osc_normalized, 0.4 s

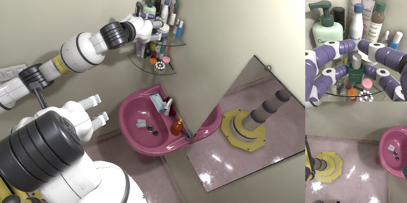R 417 -214 1611, 22 53 -82, 95 -30 6, 202, tips 29 -117 235, 29 116 235, -29 116 235, -29 -116 235. L 1068 0 1547, 92 17 -34, 21 -97 8, 4, tips 29 15 233, 29 -14 233, -29 -27 235, -29 27 235. Camera 356 -546 2171, 47 30 -83, 67 -73 12

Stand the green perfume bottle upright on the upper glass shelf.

[0.000, 0.000, 0.000, 0.000, 0.000, 0.000, -1.00, 0.000, 0.000, 0.000, 0.000, 0.000, 0.000, 0.000, 0.000, 0.000, 0.000, 0.000, 0.000, 0.000, 0.001, -0.012, 0.000, 0.000, 0.000, 1.00, 0.000, -0.036, -0.014, 0.000, 0.052, -0.023, 0.000, 0.063, -0.019, 0.000, -0.062, -0.018]
